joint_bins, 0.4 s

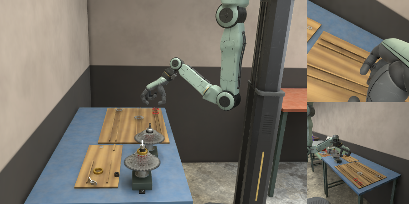R joints 31 -10 130 22 -90 -21, 445 -101 172, 0 11 -99, 100 -2 -1, 31, tips 21 21 130, 21 91 132, 8 53 90, -13 49 80. Torso joints 752. Base. Camera 298 1452 678, 9 -95 -30, -99 -10 2

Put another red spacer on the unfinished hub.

179 160 79 163 113 75 69 128 128 128 128 128 128 128 128 128 128 128 128 128 128 128 128
